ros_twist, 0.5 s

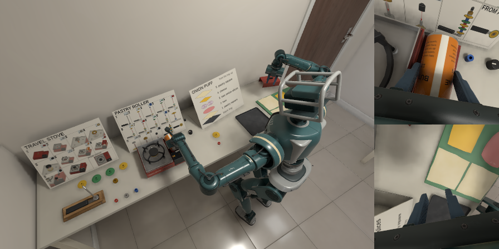R 380 -353 201, 0 0 -100, -92 -39 0, 35. L 514 455 67, 52 -11 -85, -19 -98 0, 65. Base. Camera -129 813 1101, 52 -39 -76, -64 -76 -5

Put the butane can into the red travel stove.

right_twist: {linear: {x: 0.000, y: 0.000, z: 0.000}, angular: {x: 0.00, y: 0.00, z: 0.00}}
right_gripper: {position: 0.035}
left_twist: {linear: {x: -0.001, y: 0.000, z: -0.022}, angular: {x: 0.00, y: 0.00, z: 0.00}}
left_gripper: {position: 0.055}
cmd_vel: {linear: {x: 0.000, y: 0.000}, angular: {z: 0.000}}
